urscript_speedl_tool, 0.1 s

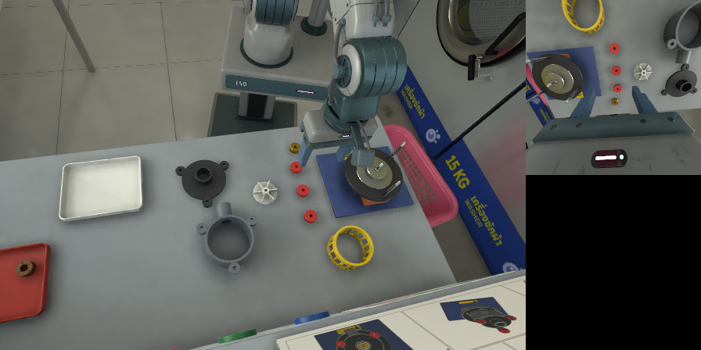R 170 492 302, 1 100 0, -98 1 -21, 68. Camera 1463, 10 88 46, 99 -11 0

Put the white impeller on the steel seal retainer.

speedl(in_tool([-0.014, 0.197, 0.108, 0.00, 0.00, 0.00]), a=5)
rq_move(98)
